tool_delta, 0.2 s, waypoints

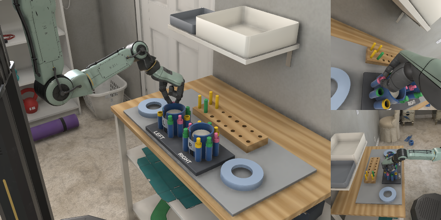R 7 724 1310, 4 100 0, 100 -4 1, 2, tips 19 41 148, 22 70 150, 8 54 76, -13 51 68. Base. Camera 857, -2 51 86, 100 4 0

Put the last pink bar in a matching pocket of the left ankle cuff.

R505514478500500494501t500499500i500501500m500499500r500499500 B500500500
